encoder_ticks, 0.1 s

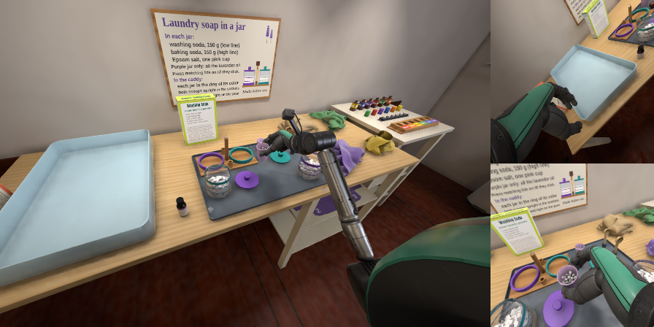R joints 17 25 13 113 31 -71 52, 573 -325 150, 44 53 -72, 78 -62 3, 37, tips 15 19 124, 24 72 125, 7 71 125, -10 43 56, -22 42 51. L joints 17 64 31 121 80 -101 6, 404 383 292, -1 -1 -100, -97 26 0, 33, tips 15 -23 124, 24 -70 125, 7 -70 126, -10 -40 66, -21 -39 60. Torso joints 242. Base. Head -24 33. Camera 137 -36 504, 69 -34 -64, -40 -91 5
2239,2328,2200,3339,2405,1246,2639,37,15,19,124,24,72,125,7,71,125,-10,43,56,-22,42,51,2237,2771,2399,3430,2954,904,2119,33,15,-23,124,24,-70,125,7,-70,126,-10,-40,66,-21,-39,60,242,0,0,2048,1774,2422

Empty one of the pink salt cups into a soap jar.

2295,2371,2152,3290,2546,1223,2506,22,15,31,123,23,65,124,6,65,123,-10,43,56,-22,42,51,2237,2771,2399,3430,2954,904,2119,32,15,-23,124,24,-70,125,7,-70,126,-10,-40,66,-21,-39,60,242,0,0,2048,1776,2423
